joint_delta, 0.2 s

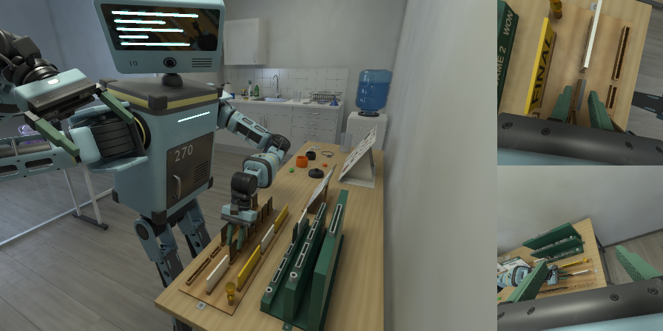R joints 113 116 -41 138 120 -84 -141, 222 -402 519, 74 18 -64, 1 -97 -25, 110. L joints 74 11 -95 103 -119 65 5, 314 -102 69, 0 -38 -93, -100 0 0, 28. Torso joints 506. Base. Camera 660 -675 632, -42 82 -38, 89 45 -1

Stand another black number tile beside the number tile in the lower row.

L500500500500500500500472 B500500500
